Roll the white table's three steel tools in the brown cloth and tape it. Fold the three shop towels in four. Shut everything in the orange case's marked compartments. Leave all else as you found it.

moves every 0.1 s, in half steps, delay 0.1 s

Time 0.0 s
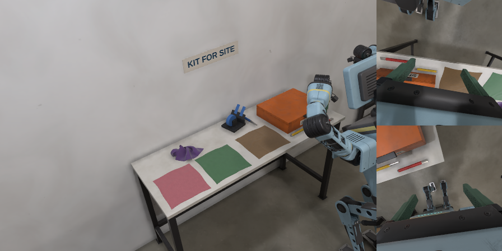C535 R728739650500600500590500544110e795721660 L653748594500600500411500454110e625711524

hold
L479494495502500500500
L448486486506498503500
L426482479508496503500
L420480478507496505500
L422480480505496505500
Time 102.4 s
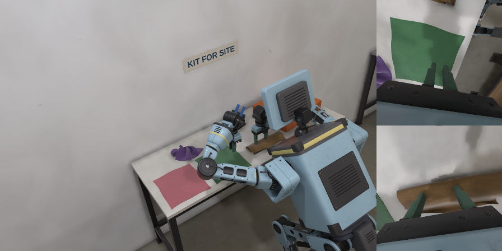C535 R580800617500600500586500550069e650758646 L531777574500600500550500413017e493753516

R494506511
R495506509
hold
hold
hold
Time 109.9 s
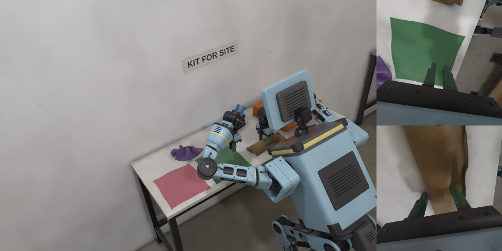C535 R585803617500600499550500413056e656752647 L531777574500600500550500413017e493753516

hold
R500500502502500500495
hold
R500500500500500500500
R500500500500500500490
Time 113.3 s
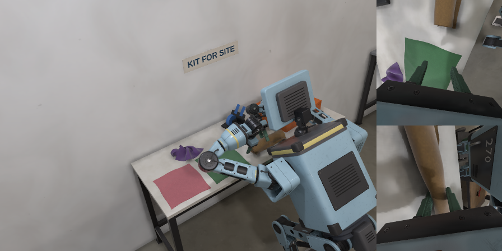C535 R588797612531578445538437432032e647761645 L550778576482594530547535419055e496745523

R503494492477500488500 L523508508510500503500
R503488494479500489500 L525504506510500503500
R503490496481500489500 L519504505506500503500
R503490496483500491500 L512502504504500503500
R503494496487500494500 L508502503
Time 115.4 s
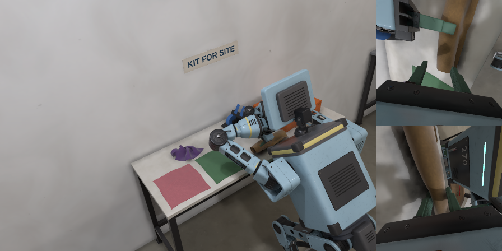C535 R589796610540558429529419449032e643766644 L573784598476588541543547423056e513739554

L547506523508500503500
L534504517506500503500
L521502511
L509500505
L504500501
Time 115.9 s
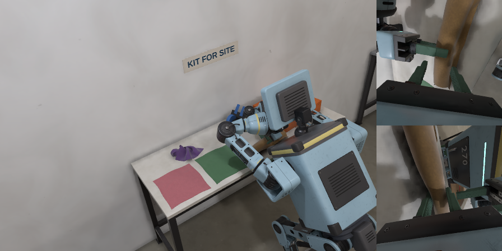C535 R589796610540558429529419449032e643766644 L583786604473585546542553426056e523736564

hold
hold
L499506504504500503497
L499512508508500503495
L497516508508500503500
L497514510508500503500
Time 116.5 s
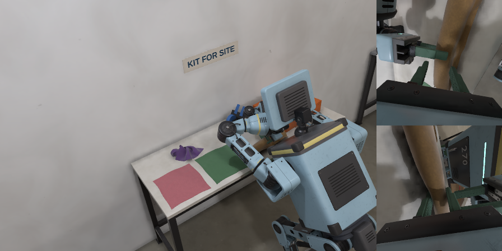C535 R589796610540558429529419449032e644766644 L584787605472583548541555428051e524737565

L497512510507500505500
L497514508507500505497
L497514508506500503500
L497512508506500503500
L497512508506500503500
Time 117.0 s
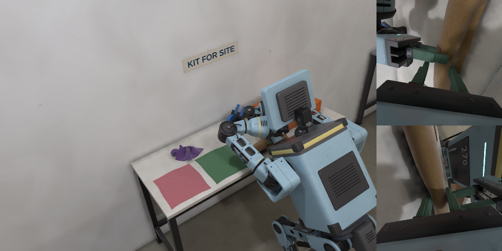C535 R589796610540558429529419449032e644766644 L582791607469579553539561431048e525738566

L497512508506500503497
L495512507506500503500
L495510507506500503500
L495512509506500503500
L494514511506500503500
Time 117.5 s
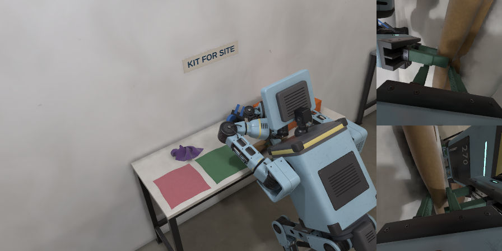C535 R589796611540559430528419448032e644766644 L581794609467575557537566435045e525740568

L492514511506500503500
R503492492494496499490 L490512513506500503497
R502498490496498499490 L494504513506498503500
R501502492496498499490
R501504492496500499491 L499494508
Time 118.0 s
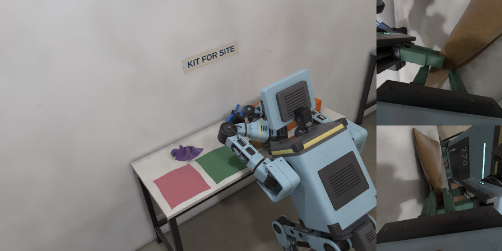C535 R589795611540559430528419449018e643765644 L580798610466574558535567435044e525742569

R499504492498500500491 L499492508506500499500
R499504492498500500491
L499492506
hold
hold
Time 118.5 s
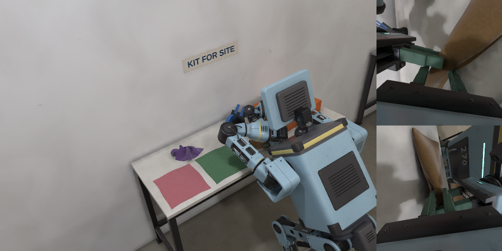C535 R589795611540558429528419449018e643766644 L580798610466573559535568436044e525742569

hold
hold
hold
hold
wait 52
R501502492498498500509
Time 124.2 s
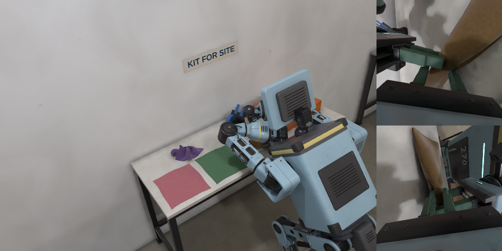C535 R589795611540558429528419449018e643766644 L580798610466573559535568436044e525742569

R503506492500498500515 L499492508504498499497
R503506494500500500503
R503508494
hold
R501504492498500500506 L499488506504498501494
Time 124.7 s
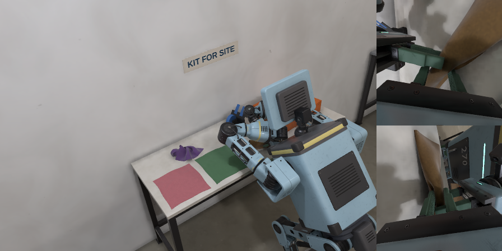C535 R589795611540559429529419449022e644766644 L580798610466573559535568436043e525742569

R501504492
R503506492498498500512 L499488508506498499496
hold
R502506490498500500507 L501488508506498499493
R500502490
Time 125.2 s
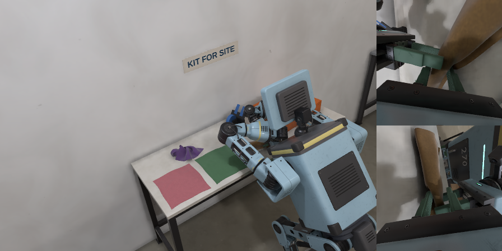C535 R589795612540558430529419449042e644765644 L580798610465573558535568435034e525742569

R500500490498498500505 L498488510506498499493
R500500488
R500500488498500500504 L499490508506498499490
R502500490
R502500490
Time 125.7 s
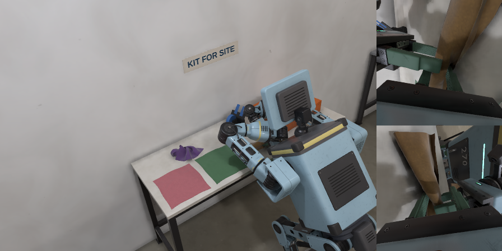C535 R589794612540559430528420448053e644765644 L580798610465573558535568436032e525742569

R502500490496498499500
hold
hold
hold
R497498495e494496497
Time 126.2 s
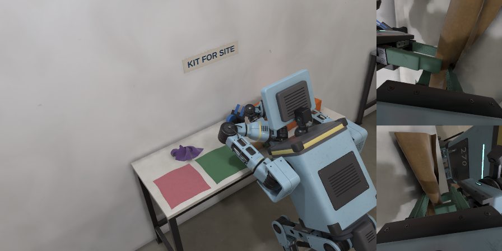C535 R590794612540559430529419448053e644765644 L580798610465573559535568436032e525742569

R494492499e491488495
R493490503e495486493
R495488505e491490495 L499494506502500498500
R495488507e491482493
R495488509e491472491
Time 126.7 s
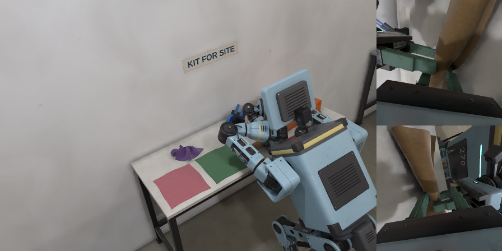C535 R588792613540558429529419449053e643762643 L580797611466573560535569437032e525742569

R494482513504500503500e493466491 L500496500
R495480517509500505500e499464492
R497478522511500506500e503466492
R497480520511500506500e501466494
R496490512
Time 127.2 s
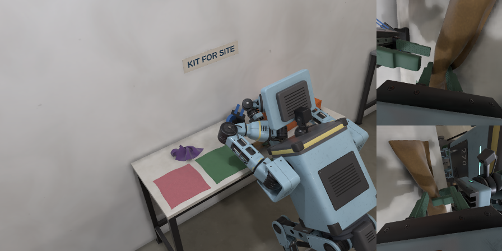C535 R587787618538564433532423445053e642753641 L580798611465573559536569437031e525742569

hold
hold
hold
hold
hold
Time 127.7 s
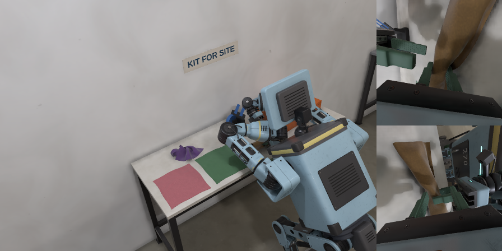C535 R586786619537565434533424443053e641751640 L580797611465573559536569437031e525742569

hold
R502500502504500503500
R508496511513500508500
R517488521522500514500
R522486528528500516500
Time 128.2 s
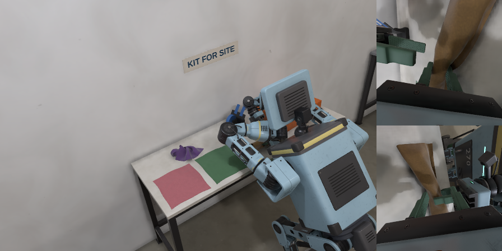C535 R588785621534573440536432437053e645748641 L580797611466573559536569437031e525742569

R522486530530500517500
R520486529530500515500
R520486527528500514500
R518488525526500514500
R515488522522500514500
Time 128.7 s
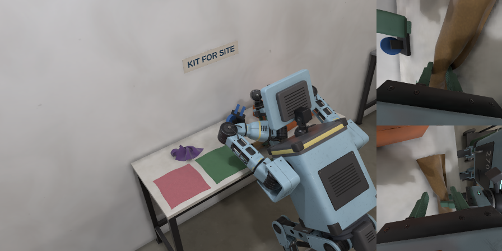C535 R593781629522590462545456422053e658738643 L580797611466573559536569437031e525742569

R510492516517500509500e529476496
R506496511511502506500
R503498505
hold
hold
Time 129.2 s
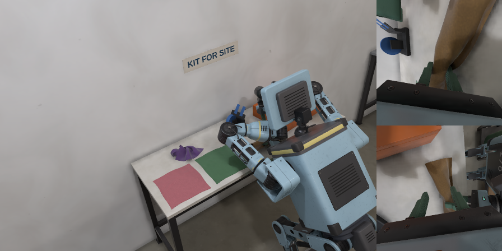C535 R595780631517594470546466418053e662735643 L580797611465573559536569437031e525742569

hold
L500500498495500495500
L500502500489500492500
L500502500485500490500
L500502498485500492500
L500504498483502491500e491504493
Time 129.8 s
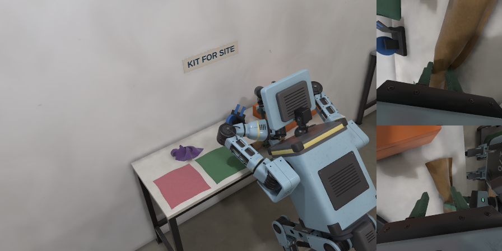C535 R595780631517594470546466418053e662735643 L580798611470579553540561432031e522744567

L500506500483502491500
L500506500483500491500
L500506498481500491500
L500506498479500491500
L500506498479500491500
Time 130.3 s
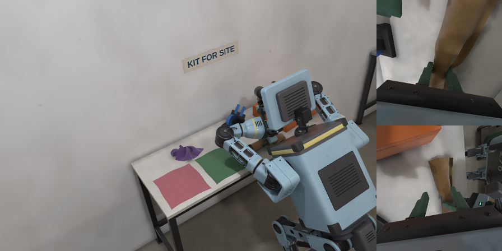C535 R595780631517594470546466418053e662735643 L580800611477588541544547424031e520746566

L500506498481500489500
L500508498481502489500
L500508498479502491500
L500506498481500491500
L500506498483500491500
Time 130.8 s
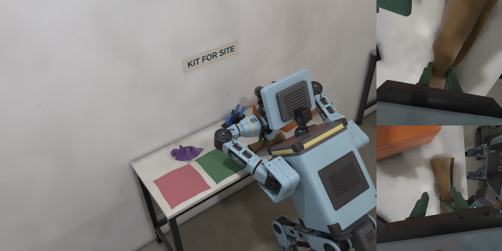C535 R595780631517594470546466418053e662735643 L580801611488596523548526416031e518750566

L500506498481500491500
L500506498481500493500
L500508498483500493500
L500510498481500491500
L498512498479500491500
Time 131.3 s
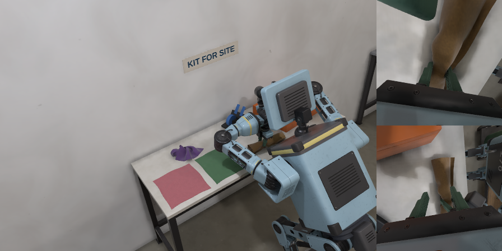C535 R595780631517594470546466418052e662735643 L580802611495599511549512414030e518753567

R501498496500498500503 L498512500483496493500e501510504
Le503504505
hold
hold
hold
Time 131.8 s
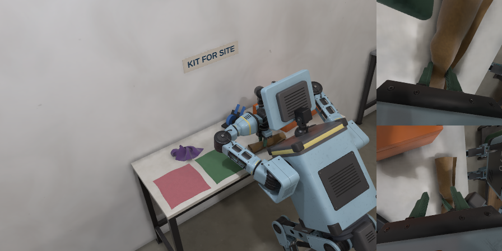C535 R595780632517594470546466418053e662735643 L581802610499600505546505412030e518754567

hold
R501498492
R500496500
R498492512502498502500
R498486524506498503500 L493512503490492498500
